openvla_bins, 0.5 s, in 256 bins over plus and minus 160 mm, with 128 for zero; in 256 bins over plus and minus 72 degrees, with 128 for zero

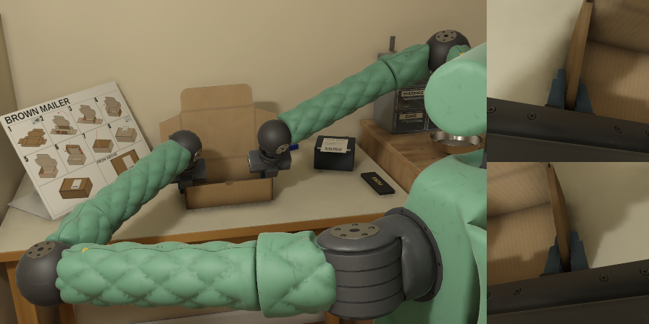R 64 45 1601, -7 52 85, 99 -10 14, 9. L -163 75 1575, -8 54 84, 99 -9 14, 9. Camera 698, -2 -92 -38

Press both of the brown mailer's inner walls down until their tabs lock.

129 141 136 128 128 128 14 129 131 128 128 128 128 20
